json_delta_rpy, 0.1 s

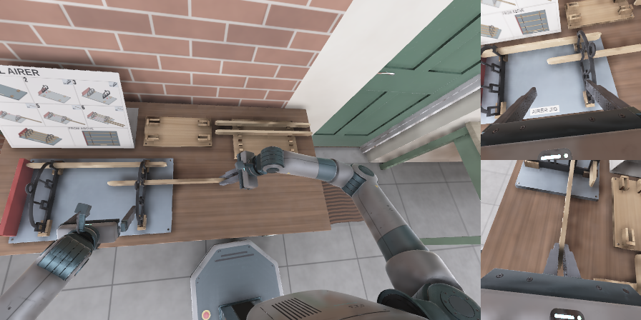R 511 107 902, 3 51 -86, 100 -6 0, 11. L 427 491 961, 50 -3 -87, -7 -100 0, 128. Base. Camera 279 232 1755, 34 -22 -92, -14 -97 18

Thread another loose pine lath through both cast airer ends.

{"right": {"position": {"x": 1.2, "y": 22.7, "z": 0.0}, "grip": 0.00}}
